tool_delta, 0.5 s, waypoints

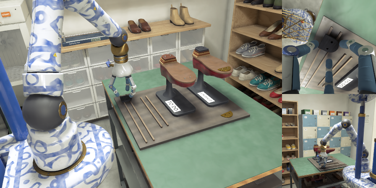R -108 508 903, 0 100 0, 95 0 30, 55, tips 0 -35 147, 31 18 147, -31 18 146. Base. Camera 566, -4 50 86, 100 7 0

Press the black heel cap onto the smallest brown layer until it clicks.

R501502520500501502481t500512500i491495500m507495500 B500500500
